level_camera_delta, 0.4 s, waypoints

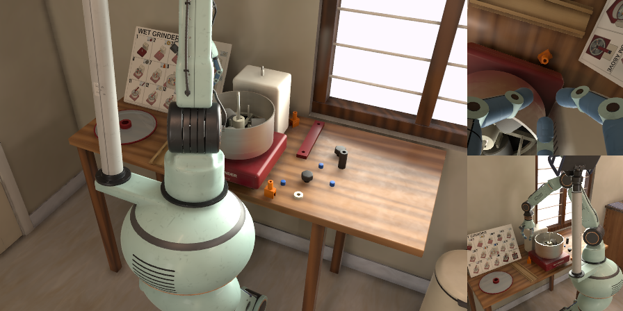R -107 744 1372, 1 100 0, 59 0 81, 28, tips 0 -22 147, 18 11 146, -19 11 147. Base. Camera 979, -1 61 79, 100 2 0

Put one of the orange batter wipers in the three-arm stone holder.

R500495501500434501499t500500499i500500500m500500499 B500500500
